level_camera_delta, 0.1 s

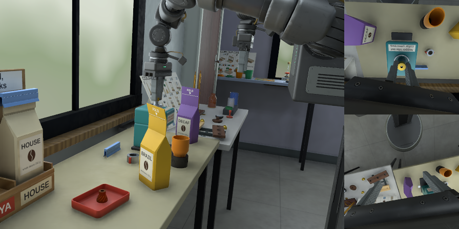R 261 58 1153, 0 100 0, -31 0 -95, 110. L -42 174 1083, 0 100 0, -50 0 -87, 20. Base. Camera 364, 1 21 98, 100 -7 0

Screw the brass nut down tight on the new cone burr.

R500500500500500500500 L500499500500534500480 B500500500
